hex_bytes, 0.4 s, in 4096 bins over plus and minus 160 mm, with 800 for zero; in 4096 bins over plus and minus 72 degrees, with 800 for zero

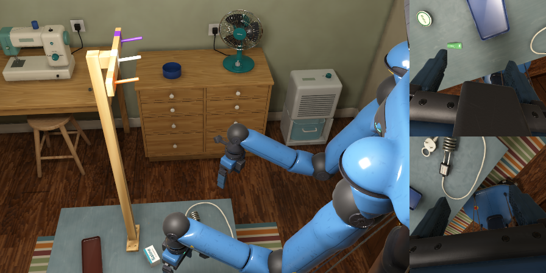R 98 1133 981, -8 100 0, 62 5 78, 94. L -77 1138 615, -1 100 1, 50 0 87, 94. Base. Camera 1402, 0 68 73, 100 0 0

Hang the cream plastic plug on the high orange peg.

81581680F8047FD8010008138188048047FD800000AE2831867
